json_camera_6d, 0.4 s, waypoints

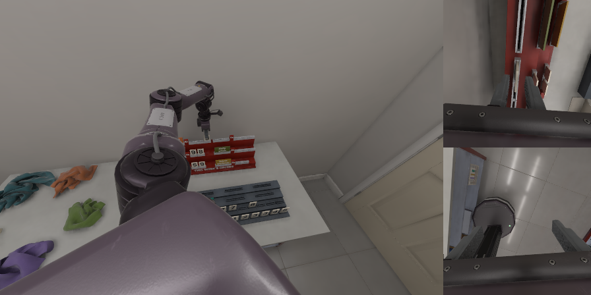R 464 389 175, 0 69 73, 55 61 -58, 110. L -93 -78 903, 0 68 73, 13 72 -68, 24. Base. Head 57 46. Camera 839, 0 -69 -73
{"right": {"position": [0.464, 0.389, 0.175], "rotation": [0.838, -0.396, 0.375, 0.546, 0.608, -0.576], "gripper": 0.110}, "left": {"position": [-0.093, -0.078, 0.903], "rotation": [0.992, -0.091, 0.089, 0.127, 0.724, -0.678], "gripper": 0.024}, "base": [0.000, 0.000, 0.000], "head": [0.994, 0.811]}

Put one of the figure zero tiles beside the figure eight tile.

{"right": {"position": [0.463, 0.389, 0.175], "rotation": [0.838, -0.398, 0.375, 0.546, 0.609, -0.575], "gripper": 0.110}, "left": {"position": [-0.094, -0.053, 0.850], "rotation": [0.992, -0.092, 0.089, 0.128, 0.724, -0.678], "gripper": 0.024}, "base": [0.000, 0.000, 0.000], "head": [0.992, 0.811]}
